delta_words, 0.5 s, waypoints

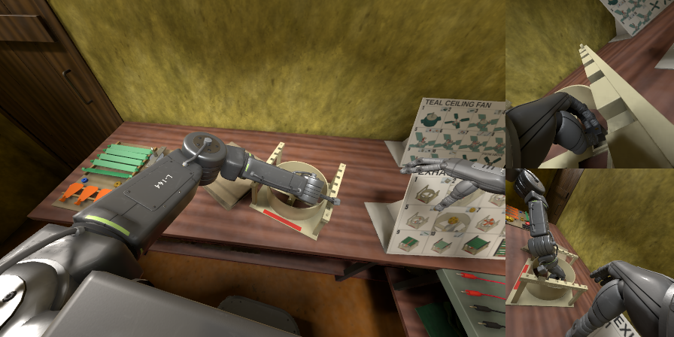R 387 335 234, -25 95 17, -45 -27 85, 81, tips 13 -10 103, 18 89 104, 3 90 105, -11 90 102, -24 88 86. L 228 571 365, 17 99 -1, -35 5 -94, 8, tips 8 -27 104, 20 -46 105, 7 -49 104, -9 -36 47, -18 -35 43. Base. Head 14 49. Camera 1418, 0 75 66, 100 0 0

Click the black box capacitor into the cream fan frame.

R right 1 away 1 L right 4 near 1 tipaway 0 close 8t510462478i495519490m497520487r501501501l500500500 B500500500
